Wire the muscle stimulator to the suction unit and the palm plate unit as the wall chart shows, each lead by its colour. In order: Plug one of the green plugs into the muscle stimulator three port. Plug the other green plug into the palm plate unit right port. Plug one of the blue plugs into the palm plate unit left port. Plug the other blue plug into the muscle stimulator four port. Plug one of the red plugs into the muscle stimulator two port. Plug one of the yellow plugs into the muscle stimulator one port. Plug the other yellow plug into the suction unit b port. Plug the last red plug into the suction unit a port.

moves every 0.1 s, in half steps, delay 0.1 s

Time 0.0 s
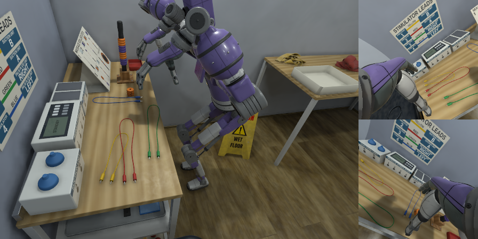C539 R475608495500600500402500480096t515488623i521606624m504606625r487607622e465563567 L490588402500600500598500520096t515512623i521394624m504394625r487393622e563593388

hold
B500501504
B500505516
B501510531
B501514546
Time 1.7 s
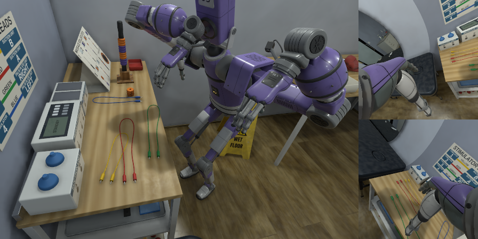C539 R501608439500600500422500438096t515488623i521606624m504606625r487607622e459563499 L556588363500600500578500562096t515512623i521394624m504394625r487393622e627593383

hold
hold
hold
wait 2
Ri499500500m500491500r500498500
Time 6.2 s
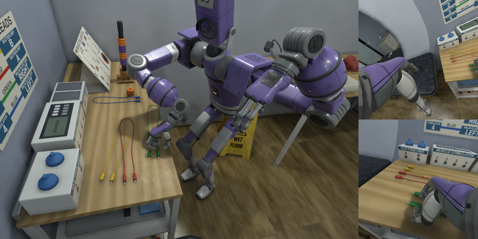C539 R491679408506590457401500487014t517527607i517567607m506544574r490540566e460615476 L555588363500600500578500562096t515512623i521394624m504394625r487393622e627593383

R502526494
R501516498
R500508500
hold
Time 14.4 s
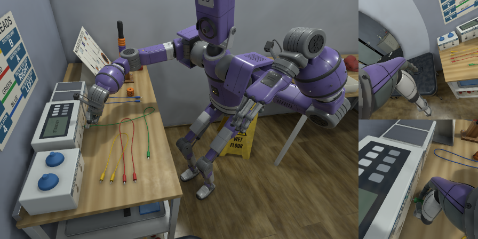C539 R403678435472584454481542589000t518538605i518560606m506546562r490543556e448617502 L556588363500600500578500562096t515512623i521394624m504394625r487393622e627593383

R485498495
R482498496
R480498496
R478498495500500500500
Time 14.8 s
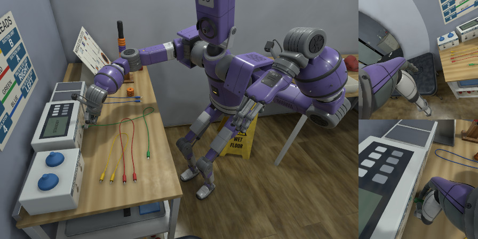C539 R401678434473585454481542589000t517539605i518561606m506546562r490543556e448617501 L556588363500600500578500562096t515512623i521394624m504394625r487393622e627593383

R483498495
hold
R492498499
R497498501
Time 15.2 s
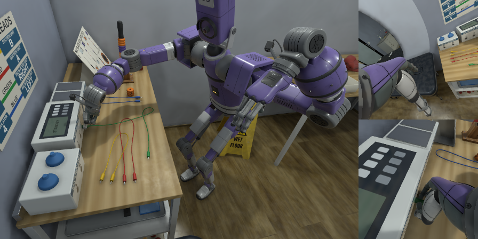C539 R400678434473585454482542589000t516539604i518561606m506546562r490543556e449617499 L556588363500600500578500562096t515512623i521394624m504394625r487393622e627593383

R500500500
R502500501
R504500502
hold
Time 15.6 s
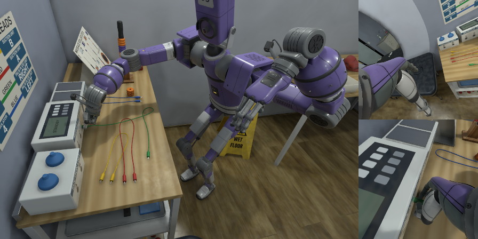C539 R401678434472584454481542589000t517538605i518560606m506546562r490543556e448617500 L555588363500600500578500562096t515512623i521394624m504394625r487393622e627593383

Rt502515491i503486492r500501499
Rt501510494i502490495m500500499
Rt501508495i502491496
Rt501511494i502489495
Rt501513493i502488494m500500501
Rt501511494i502490495
Rt501509495i502491496
Rt500503499i500497499m500500499
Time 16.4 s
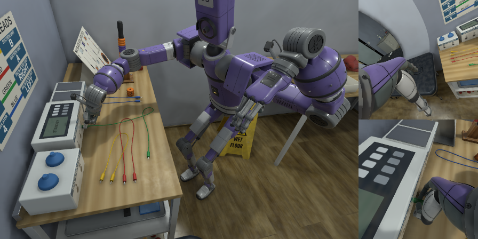C539 R401678434473585454481542589000t518538605i519560607m506546562r490544555e448617501 L555588363500600500578500562096t515512623i521394624m504394625r487393622e627593383

Rt500499500i499500500
Rt500499500i499501500
Rt500498500i500502500
Rt500498500i500502500
Rt499493500i499505500m500499503r500499502
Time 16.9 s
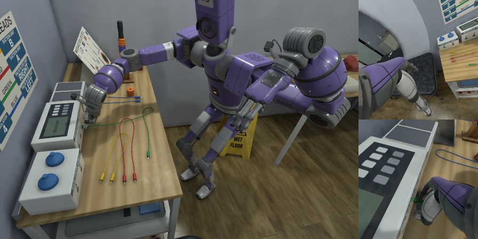C539 R401678434473585454481542589004t518536606i518563607m506546561r490544555e448617501 L555588363500600500578500562096t515512623i521394624m504394625r487393622e627593383

Rt500493500i499505500m500498507r500499505
Ri499503500m500499508r500499505
Rt500497501m500499507r500499505
R500498500i500499500m500500506r500499505
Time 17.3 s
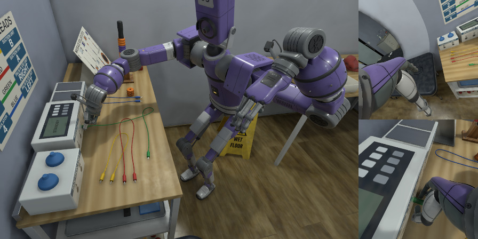C539 R401678434473585454481542589012t518529606i517568607m506544568r490543559e448617501 L555588363500600500578500562096t515512623i521394624m504394625r487393622e627593383

R503490503501494503500r500499504
R510478507502488505500r500498503
R529466508504478506500m500500501r500499502
R550456504505468509500
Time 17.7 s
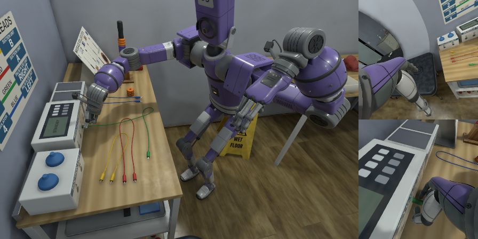C539 R402675435473584454477541588013t517527606i517567607m506544574r490541565e447616503 L555588363500600500578500562096t515512623i521394624m504394625r487393622e627593383

R565460496504466511500
R575470489504466511500
R575480483507464509500
R574486480507464509500
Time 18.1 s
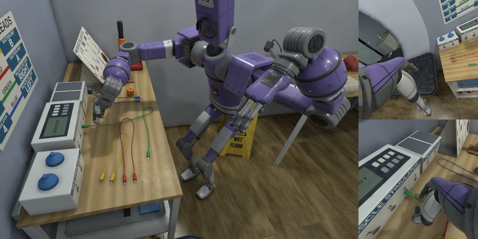C539 R416667434478584450453536581013t517527607i517567607m506543574r490541566e445612511 L556588363500600500578500562096t515512623i521394624m504394625r487393622e627593383

R574490475505466509500
R574492475505466509500
R577494474505464509500
R577496473504464511500
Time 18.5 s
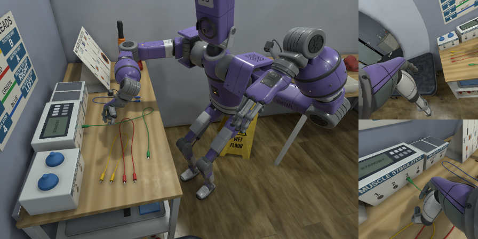C539 R432665430485585449431528567013t517527607i517567607m506543574r490541566e445611509 L555588363500600500578500562096t515512623i521394624m504394625r487393622e627593383

R576498472506466511500e504490471
R574500471506466511500
R574502471505466509500
R576504472505464509500
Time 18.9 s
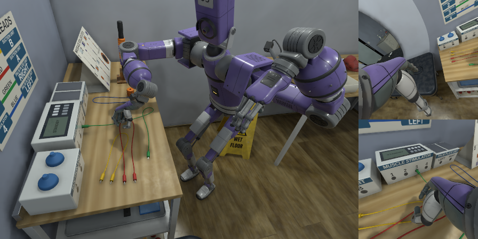C539 R447664425490586449416520550013t517527607i517567607m506543574r490541566e446609503 L555588363500600500578500562096t515512623i521394624m504394625r487393622e627593383

R576508472504464511500
R574510469506464511500
R573518468507464509500
R566524468505466509500
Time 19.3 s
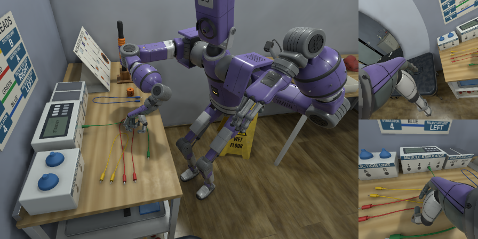C539 R465666418498587452403510523013t517527607i517567607m506543574r490541566e449609495 L555588363500600500578500562096t515512623i521394624m504394625r487393622e627593383

R556532472504466511500
R540536478504468511500
R524530484504474506500
R508520491503484503500
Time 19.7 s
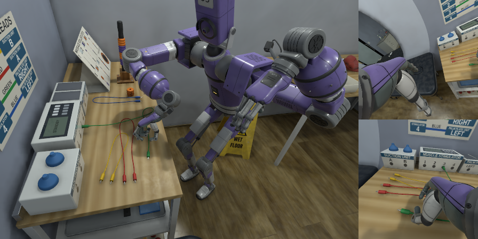C539 R477672412502589455400502499013t517527607i517567607m506543574r490541566e453612487 L556588363500600500578500562096t515512623i521394624m504394625r487393622e627593383

R502510496501492503500
hold
R500502500
hold
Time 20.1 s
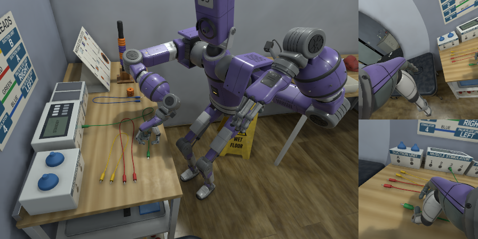C539 R479675411504590456400500490013t517527607i517567607m506543574r490541566e453612486 L555588363500600500578500562096t515512623i521394624m504394625r487393622e627593383

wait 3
R501506494
R500512485
R502524475
R502534470
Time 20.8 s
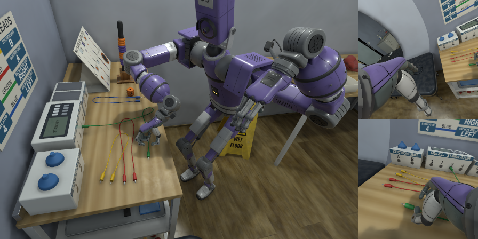C539 R479677409504590456400500491013t517527607i517567607m506543574r490541566e454613485 L555588363500600500578500562096t515512623i521394624m504394625r487393622e627593383

R501538477
R502534486498500499500
R501524494
R500516500
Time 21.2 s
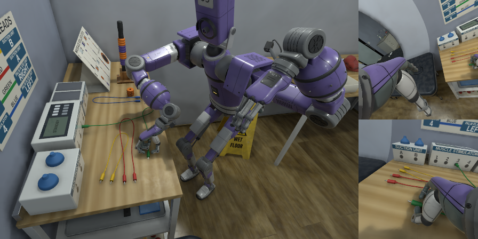C539 R479684404504590456400500491013t517527607i517567607m506543574r490541566e457618482 L555588363500600500578500562096t515512623i521394624m504394625r487393622e627593383

R500508500
hold
hold
Rt499499501i500500501
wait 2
Rt499505501i500496501
hold
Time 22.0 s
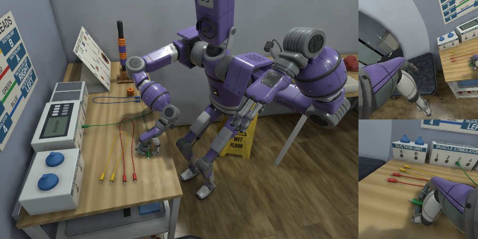C539 R479685404504590456400500491013t518527606i518567607m506543574r490541566e457619482 L556588363500600500578500562096t515512623i521394624m504394625r487393622e627593383

Rt500504500i501495500
Rt500503500i501495500
Ri500495500
Rt499502500i500495500
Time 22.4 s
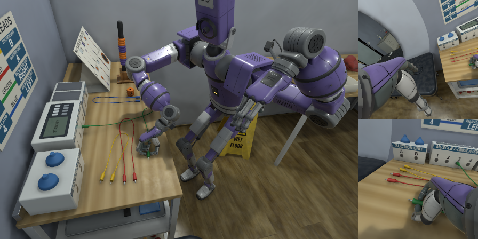C539 R479685404504590456400500491006t518532606i518561607m506543574r490541566e457619482 L556588363500600500578500562096t515512623i521394624m504394625r487393622e627593383

Rt499503500i500496500
Rt499502499i500497499
Rt500510495i502491495m500500498r500500498
Rt501517490i503484490m500500497r500500497
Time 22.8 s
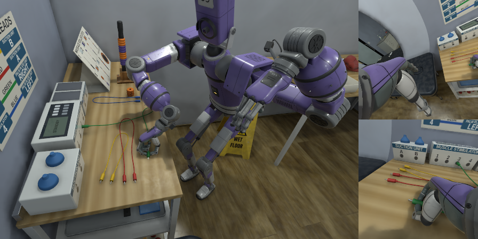C539 R479685404504590456400500491003t518533606i518558607m506543574r490541566e457619482 L556588363500600500578500562096t515512623i521394624m504394625r487393622e627593383

R499498502501504498500t502519490i504483489m500500497r500500497
R498484506499508497500t502520490i503482489m500500497r500500497
R488462519497514497500t502518491i503483490m500500497r500500497
R468444543496522494500t502513493i503487493m500500497r500500497
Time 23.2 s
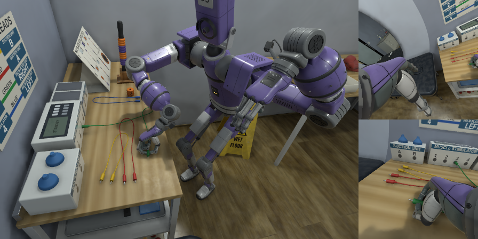C539 R479683405504589455400501495001t518535606i519557607m506544570r490541562e457619482 L555588363500600500578500562096t515512623i521394624m504394625r487393622e627593383

R452446564495528491500t501509495i502490495m500500497r500500497
R443458576495530491500t501511494i502489494m500500497r500501497e466476568
R439472580495530491500t502514492i503487492m500500497r500501497e469482576
R438482582495530491500t502516491i503485491m500500497e473488582
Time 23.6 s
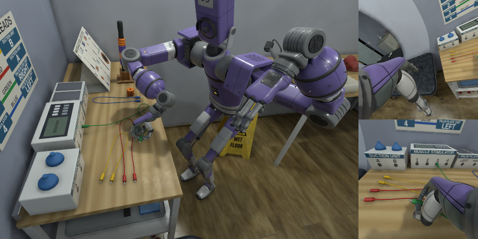C539 R468673418499587451401507515001t518534606i518557607m507544566r490541558e450614493 L555588363500600500578500562096t515512623i521394624m504394625r487393622e627593383

R437488586495530491500t502515492r500501499e476490590
R437492586495528491500t501511495i502489494m500501498r500501499
R437496584495528491500t501508496i501491495
R440500583497530492500m500501499r499501499
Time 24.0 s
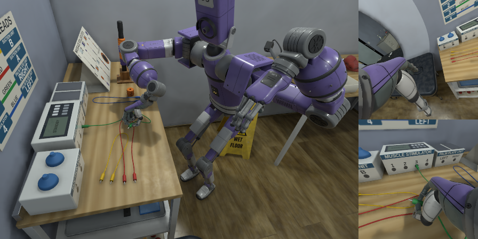C539 R454670436494586448407515535001t518534606i518557607m507544563r490542556e445611512 L555588363500600500578500562096t515512623i521394624m504394625r487393622e627593383

R437500584497530492500
R438502582494528493500
R437502586494530493500
R437504584495530491500e516488583
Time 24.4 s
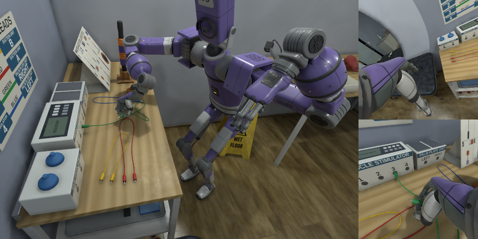C539 R441671454488584447418522553002t518534606i518557607m507545562r489543555e445611532 L555588363500600500578500562096t515512623i521394624m504394625r487393622e627593383

R436504583495530491500e520484580
R434504581496528494500
R434506581497528492500
R435506579495530491500
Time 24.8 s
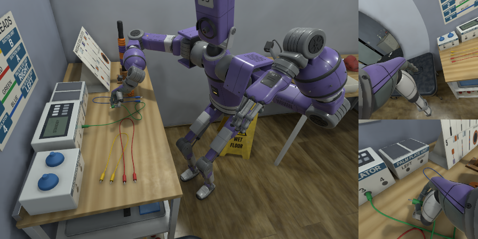C539 R426671472481583448433528569002t518534606i518557607m507545562r489543555e449609550 L555588363500600500578500562096t515512623i521394624m504394625r487393622e627593383

R433506578494530493500
R432508577494528493500
R428510576495528491500
R427512573495530491500
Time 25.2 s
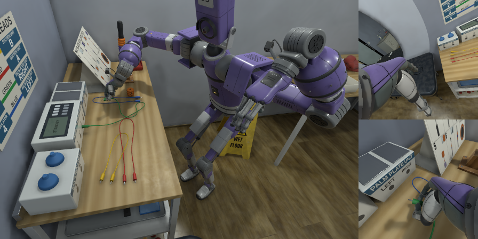C539 R411673489475582449451535580002t518534606i518557607m507545562r489543555e455608561 L556588363500600500578500562096t515512623i521394624m504394625r487393622e627593383

R427514562494530493500
R432516547494528493500t501511494i502490494e493494491
R443516530496524494500t501513493i502488493e488496482
R461512514497518497500t501515491i503486491
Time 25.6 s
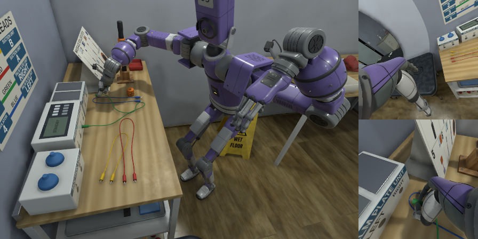C539 R398676500471582451469541586002t518534606i518557607m507545562r489543555e456608564 L555588363500600500578500562096t515512623i521394624m504394625r487393622e627593383

R481510505499510497500t502517490i501484489
R491504500t503513493i498488492
R496500498500502500500t503509496i500492496
hold
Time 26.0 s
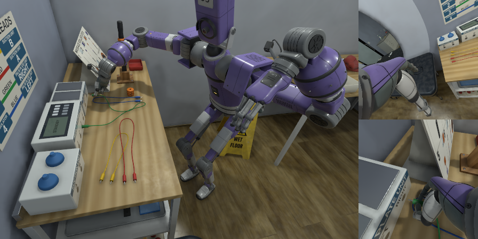C539 R392678502468582452478543588002t518534606i519557607m507545562r489543555e454608561 L555588363500600500578500562096t515512623i521394624m504394625r487393622e627593383

R500500500
hold
hold
hold
R495500502502502494500
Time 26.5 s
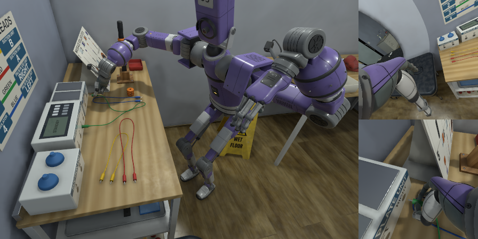C539 R392678502468582452478543588002t518534606i520557608m507545562r489543555e454608560 L555588363500600500578500562096t515512623i521394624m504394625r487393622e627593383

R490498502503504488500
R490498498
R491500496500502496500
R492500499501500498500
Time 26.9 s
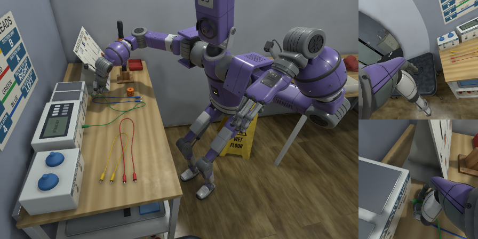C539 R391678502471584454482543589002t518534606i520557608m507545562r489543555e453608558 L555588363500600500578500562096t515512623i521394624m504394625r487393622e627593383

R494500499
R494500499
R493500497
R493500497
